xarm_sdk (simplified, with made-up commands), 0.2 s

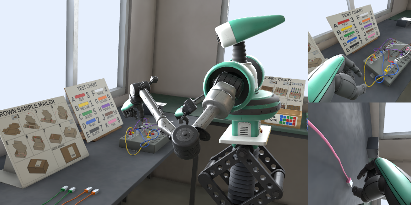R 403 -522 33, -17 -68 -71, 95 -30 6, 9, tips 15 30 124, 15 65 125, 6 43 74, -10 40 66, -21 39 60. L 437 135 200, -17 -45 -87, -93 38 -1, 9, tips 15 -30 124, 15 -64 125, 6 -44 74, -10 -40 66, -21 -39 59. Base. Camera -196 1688 635, 33 -92 -21, -93 -35 6
right.set_servo_cartesian([402.7, -522.1, 33.3, 175.3, 44.4, 69.1])
right.set_gripper_position(79)
right.move_thumb(15.3, 30.0, 124.2)
right.move_index(15.4, 64.5, 125.1)
right.move_middle(5.8, 43.3, 74.4)
right.move_ring(-9.7, 39.8, 66.1)
right.move_little(-21.5, 38.9, 59.7)
left.set_servo_cartesian([437.0, 134.8, 199.8, -179.3, -29.1, -112.6])
left.set_gripper_position(80)
left.move_thumb(15.0, -29.8, 124.3)
left.move_index(15.4, -64.2, 125.2)
left.move_middle(6.1, -43.5, 74.4)
left.move_ring(-9.6, -40.1, 65.9)
left.move_little(-21.0, -38.9, 59.4)
base.move(0.0, 0.0, 0.0)

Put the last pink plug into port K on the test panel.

right.set_servo_cartesian([403.3, -523.1, 18.1, 175.0, 44.8, 69.0])
right.set_gripper_position(83)
right.move_thumb(15.3, 30.1, 124.2)
right.move_index(15.2, 64.3, 125.0)
right.move_middle(5.7, 43.4, 74.6)
right.move_ring(-9.8, 40.6, 66.4)
right.move_little(-21.2, 38.8, 60.2)
left.set_servo_cartesian([437.2, 134.8, 199.6, -179.3, -29.1, -112.6])
left.set_gripper_position(79)
left.move_thumb(15.1, -29.8, 124.3)
left.move_index(14.9, -64.5, 125.4)
left.move_middle(5.8, -43.5, 74.2)
left.move_ring(-10.4, -40.1, 66.2)
left.move_little(-20.7, -38.9, 58.9)
base.move(0.0, -0.1, 0.0)
